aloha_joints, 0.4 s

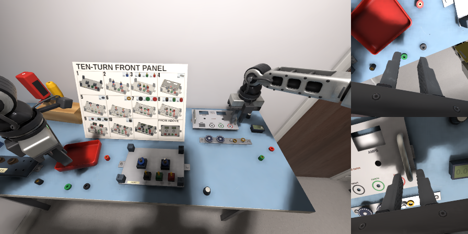R joints 87 43 -103 78 -89 75 -142, 519 -265 50, 0 0 -100, -4 -100 0, 23. L joints 103 84 -106 134 -92 87 9, 300 311 132, 0 0 -100, -65 -76 0, 28. Torso joints 448. Base. Head 0 46. Camera 121 0 473, 70 0 -72, 0 -100 0
[1.800, 1.473, -1.858, 2.341, -1.598, 1.514, 0.153, 0.26, 1.518, 0.744, -1.801, 1.364, -1.558, 1.305, -2.475, 0.21, 0.448, 0.000, 0.000, 0.000, 0.002, 0.798]

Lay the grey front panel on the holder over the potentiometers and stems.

[1.799, 1.473, -1.858, 2.340, -1.599, 1.513, 0.153, 0.26, 1.489, 0.735, -1.807, 1.345, -1.571, 1.276, -2.479, 0.00, 0.448, 0.000, 0.000, 0.000, 0.002, 0.798]
